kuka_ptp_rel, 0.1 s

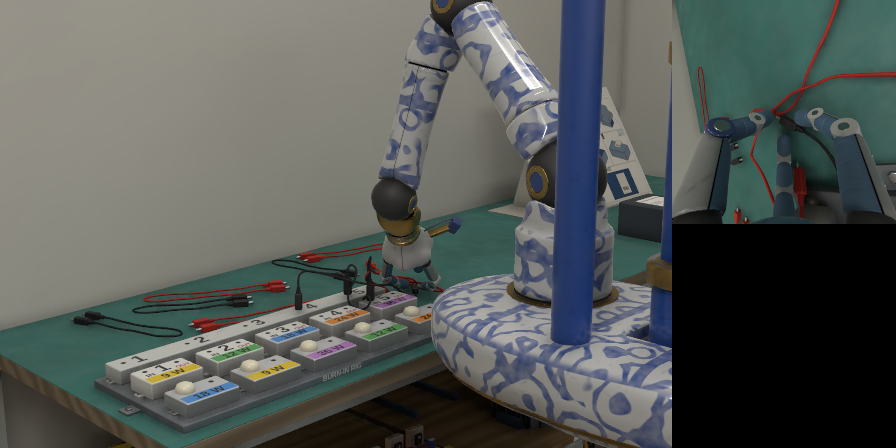R joints 15 41 20 133 -109 51 -16, 466 -127 32, 34 -58 -74, -37 64 -67, 29, tips 0 -22 147, 19 11 146, -20 12 146. Torso joints 492. Base. Camera -800 1243 599, 71 -66 -24, -68 -73 -2

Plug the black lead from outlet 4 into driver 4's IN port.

PTP_REL {A1 -0.05, A2 0.92, A3 -0.25, A4 -0.24, A5 -0.83, A6 0.26, A7 0.77}
GRIP(29.0)
